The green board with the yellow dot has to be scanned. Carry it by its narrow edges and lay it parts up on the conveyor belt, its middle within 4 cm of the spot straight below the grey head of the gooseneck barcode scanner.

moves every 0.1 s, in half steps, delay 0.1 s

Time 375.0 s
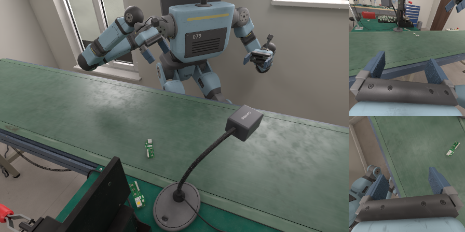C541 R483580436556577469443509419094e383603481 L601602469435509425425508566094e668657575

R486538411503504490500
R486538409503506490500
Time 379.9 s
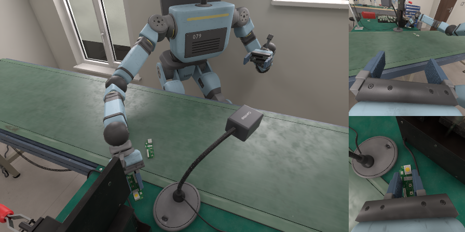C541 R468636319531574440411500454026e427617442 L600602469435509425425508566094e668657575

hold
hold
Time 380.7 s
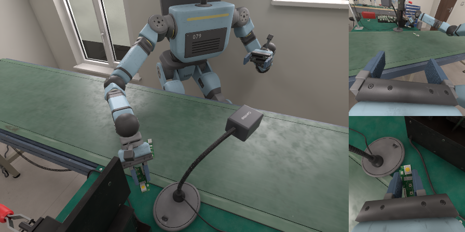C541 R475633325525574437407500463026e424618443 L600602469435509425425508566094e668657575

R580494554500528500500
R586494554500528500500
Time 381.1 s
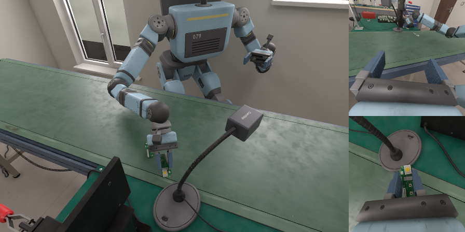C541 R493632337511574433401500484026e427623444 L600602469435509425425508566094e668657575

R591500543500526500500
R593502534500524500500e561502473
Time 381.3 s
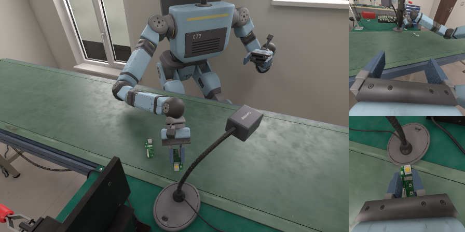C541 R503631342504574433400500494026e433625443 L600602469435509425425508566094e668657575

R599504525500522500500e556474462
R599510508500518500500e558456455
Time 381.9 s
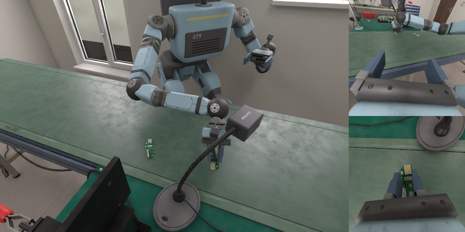C541 R535636343491574434401500512026e455615430 L600602469435509425425508566094e668657575

R554528474500502500500e554462480
R528532479e532474488
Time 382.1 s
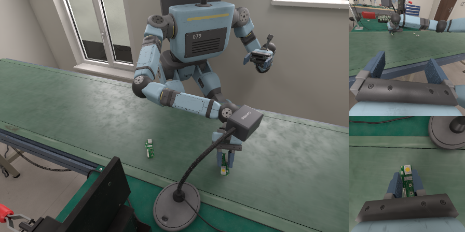C541 R543639340490574434401499514026e463610427 L601602469435509425425508566094e668657575

R507532485e513488495
R499526492e504502500
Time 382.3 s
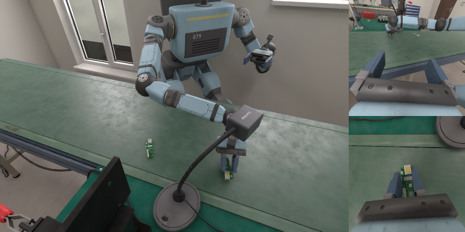C541 R545642338490574433401499514026e467607425 L601602469435509425425508566094e668657575

R499518498
R500510500
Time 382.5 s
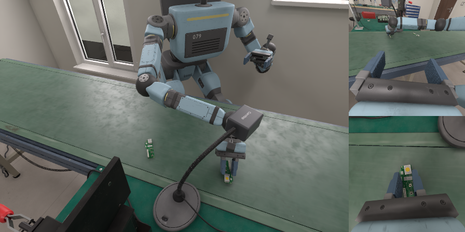C541 R545645337490574434401499514026e468607425 L600602469435509425425508566094e668657575

hold
hold
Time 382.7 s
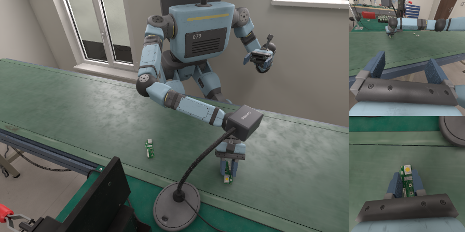C541 R545646337491574434401499514026e468607425 L600602469435509425425508566094e668657575

R500502500500500500522
hold
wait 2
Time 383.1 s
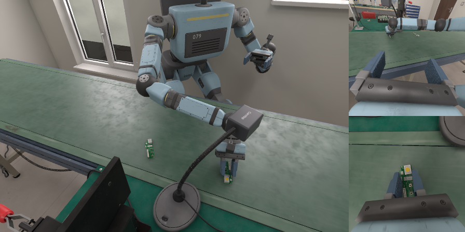C541 R545646337491574434401500514029e468607425 L600602469435509425425508566094e668657575

hold
hold
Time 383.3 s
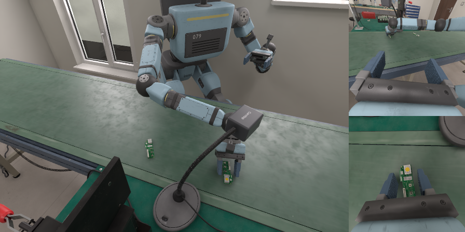C541 R545646337491574434401500514048e468607425 L600602469435509425425508566094e668657575

R502494506
R503482514
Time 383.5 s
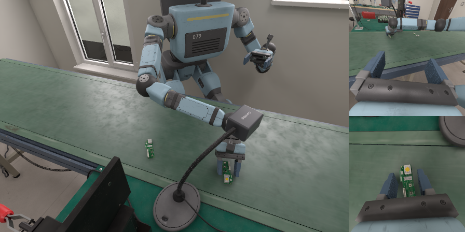C541 R545646337491574434401499514048e468607425 L600602469435509425425508566094e668657575

R503472531500500500509
R507466553
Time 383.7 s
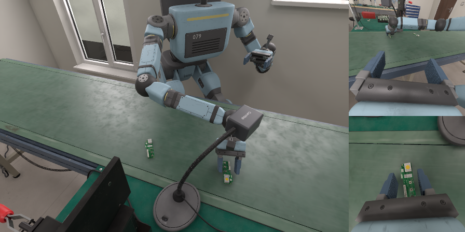C541 R546643339491574434401500514048e467607425 L600602469435509425425508566094e668657575

R509464565500500500518
R510466567
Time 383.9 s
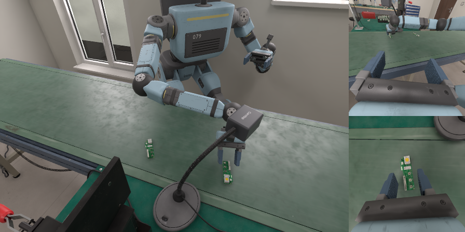C541 R547639346491574433401500513048e464606425 L600602469435509425425508566094e668657575

R507474559502502499522
R505484543
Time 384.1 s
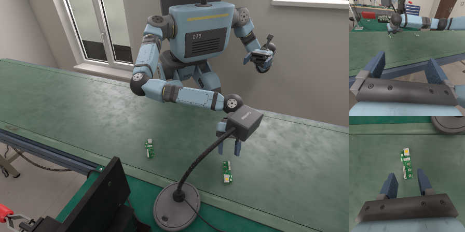C541 R548635354491574433401500513048e461606426 L600602469435509425425508566094e668657575

R505492524500500500500
R501496508
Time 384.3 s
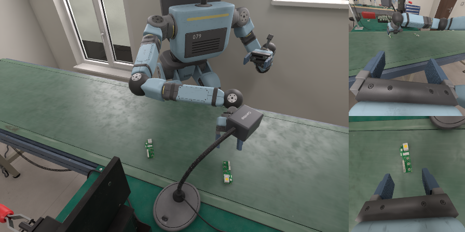C541 R548634358491574434401500514070e460606426 L600602469435509425425508566094e668657575

hold
R500500500
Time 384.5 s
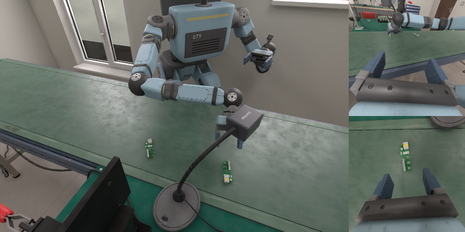C541 R548634358491574434401500514070e460606426 L600602469435509425425508566094e668657575

hold
hold
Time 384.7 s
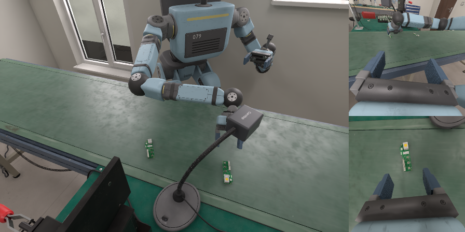C541 R548634358491574434401500514070e460606426 L600602469435509425425508566094e668657575

hold
hold
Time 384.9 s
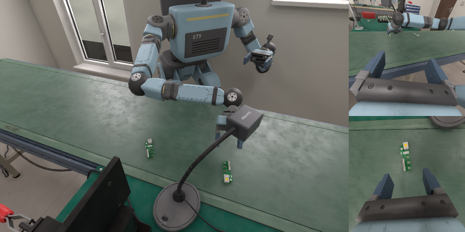C541 R548634358491574434401500514070e460606426 L600602469435509425425508566094e668657575

hold
hold
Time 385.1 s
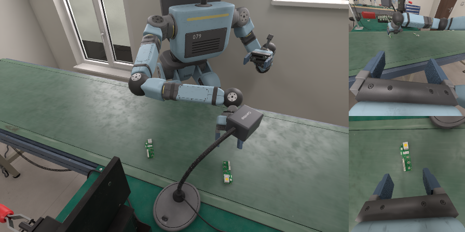C541 R548634358491574434401500514070e460606426 L600602469435509425425508566094e668657575

hold
hold
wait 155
done
